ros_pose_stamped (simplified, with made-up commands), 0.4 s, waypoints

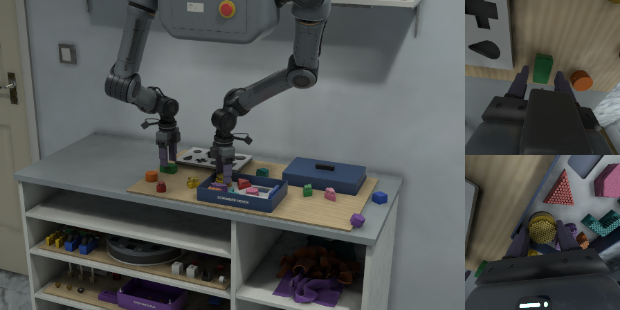R 229 89 52, 0 0 -100, -71 -71 0, 55. L 294 341 55, 0 0 -100, -100 4 0, 54. Base. Camera -1766 -760 928, 87 36 -34, 38 -92 1
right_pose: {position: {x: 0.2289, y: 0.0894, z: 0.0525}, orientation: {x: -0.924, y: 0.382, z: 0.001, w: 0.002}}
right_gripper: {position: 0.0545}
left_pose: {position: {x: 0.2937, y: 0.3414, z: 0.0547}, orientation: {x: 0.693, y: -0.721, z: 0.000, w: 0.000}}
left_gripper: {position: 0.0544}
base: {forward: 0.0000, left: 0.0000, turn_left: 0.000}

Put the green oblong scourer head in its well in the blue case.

right_pose: {position: {x: 0.2299, y: 0.0894, z: 0.0491}, orientation: {x: -0.924, y: 0.382, z: 0.001, w: 0.003}}
right_gripper: {position: 0.0450}
left_pose: {position: {x: 0.2936, y: 0.3412, z: 0.0378}, orientation: {x: 0.693, y: -0.721, z: 0.000, w: 0.000}}
left_gripper: {position: 0.0144}
